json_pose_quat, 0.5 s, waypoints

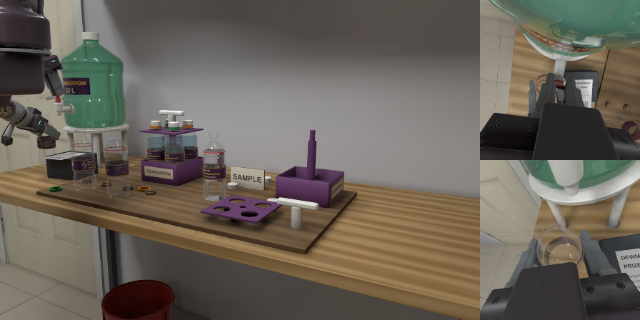R 599 167 137, 86 1 -51, -7 -99 -13, 60. L 624 133 282, 36 -12 -93, -30 -96 1, 17. Base. Camera -576 -764 315, 96 20 -20, 20 -98 0
{"right": {"position": [0.599, 0.167, 0.137], "rotation": [0.038, -0.868, 0.061, -0.491], "gripper": 0.060}, "left": {"position": [0.624, 0.133, 0.282], "rotation": [0.031, 0.971, -0.146, 0.188], "gripper": 0.017}, "base": [0.000, 0.000, 0.000]}

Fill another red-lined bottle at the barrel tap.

{"right": {"position": [0.640, 0.142, 0.125], "rotation": [0.041, -0.867, 0.063, -0.493], "gripper": 0.057}, "left": {"position": [0.624, 0.133, 0.281], "rotation": [0.030, 0.971, -0.146, 0.187], "gripper": 0.015}}
